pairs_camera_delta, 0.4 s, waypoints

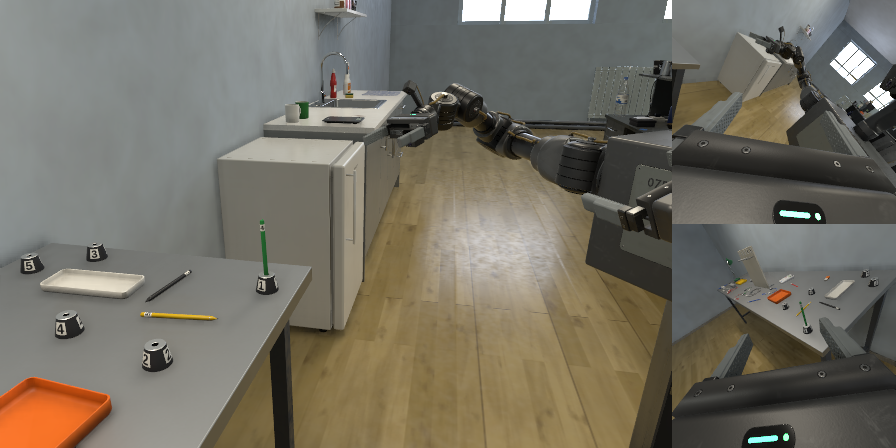R 108 -185 1095, -71 43 -55, -66 -16 74, 94. L 368 -53 608, -16 -27 95, 89 -45 2, 110. Base. Camera 486, 0 -94 -35

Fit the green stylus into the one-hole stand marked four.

R: position x=-82 y=+74 z=-48 rotation rx=+7.6 ry=+14.4 rz=-4.9 grip=-22 | L: position x=+0 y=+0 z=+0 | base forward=+0 left=+0 turn_left=+0.0
